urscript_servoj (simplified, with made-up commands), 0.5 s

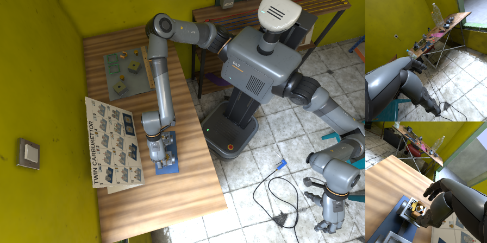R joints 118 55 -124 102 118 -20 4, 631 -83 139, 1 1 -100, 68 73 1, 55, tips 17 11 124, 27 82 125, 6 82 124, -13 40 66. L joints -15 71 34 130 51 -103 65, 423 509 239, 1 0 -100, -64 -77 0, 96, tips 17 13 122, 29 -106 123, 6 -107 125, -18 -107 121. Torso joints 606. Base. Camera 710 148 1064, -27 -28 -92, -65 75 -3
right: servoj([2.0636, 0.9684, -2.1724, 1.7841, 2.0575, -0.3459, 0.0763])
right: rq_move(109)
right: set_thumb([0.017, 0.011, 0.124])
right: set_index([0.027, 0.082, 0.125])
right: set_middle([0.006, 0.082, 0.124])
right: set_ring([-0.013, 0.040, 0.066])
left: servoj([-0.2580, 1.2368, 0.5986, 2.2664, 0.8854, -1.8022, 1.1265])
left: rq_move(0)
left: set_thumb([0.017, 0.013, 0.122])
left: set_index([0.029, -0.106, 0.123])
left: set_middle([0.006, -0.107, 0.125])
left: set_ring([-0.018, -0.107, 0.121])
set_torso([0.606])
set_base([0.000, 0.000, 0.0000])

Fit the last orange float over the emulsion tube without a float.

right: servoj([2.0989, 0.9796, -2.1668, 1.7848, 2.0962, -0.3844, 0.0536])
right: rq_move(110)
right: set_thumb([0.017, 0.012, 0.124])
right: set_index([0.026, 0.083, 0.125])
right: set_middle([0.006, 0.082, 0.125])
left: servoj([-0.2576, 1.2369, 0.6004, 2.2663, 0.8863, -1.8033, 1.1257])
set_base([0.000, 0.000, 0.0001])
